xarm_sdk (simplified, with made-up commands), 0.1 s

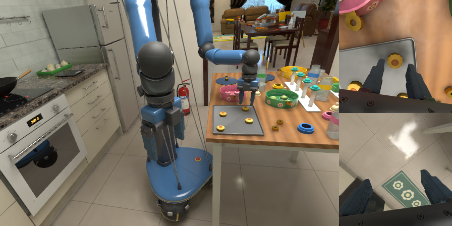R 491 -525 201, 0 0 -100, 0 100 0, 94. L 445 94 53, 0 0 -100, 98 19 0, 43. Base. Camera 800 -799 519, -63 61 -48, 73 68 -10
right.set_servo_cartesian([490.9, -524.6, 200.9, -180.0, 0.0, -180.0])
right.set_gripper_position(850)
left.set_servo_cartesian([445.2, 94.2, 52.9, -179.8, 0.2, 101.0])
left.set_gripper_position(384)
base.move(0.0, 0.0, 0.0)

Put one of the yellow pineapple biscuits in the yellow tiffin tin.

right.set_servo_cartesian([491.0, -524.8, 200.8, -180.0, 0.0, -180.0])
left.set_servo_cartesian([445.4, 94.1, 47.6, -179.8, 0.2, 101.5])
